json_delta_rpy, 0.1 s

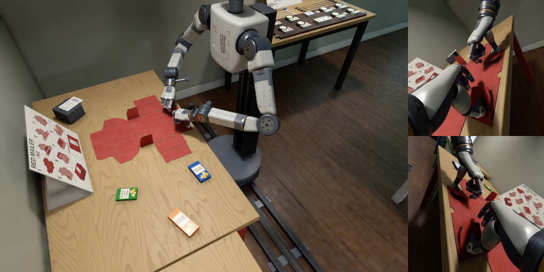R 409 -63 20, 18 28 -94, 51 79 33, 29, tips 16 15 107, 16 76 107, 6 44 75, -10 40 66, -22 39 60. L 408 57 20, 18 -29 -94, -51 79 -34, 29, tips 16 -16 107, 16 -76 107, 6 -44 74, -10 -40 66, -22 -39 60. Base. Camera 803 1123 1041, -32 -63 -71, -88 47 -1

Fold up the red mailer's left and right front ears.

{"right": {"position": {"x": -0.1, "y": -0.4, "z": -1.1}, "grip": 0.30}, "left": {"position": {"x": -0.4, "y": 0.1, "z": -1.4}}}
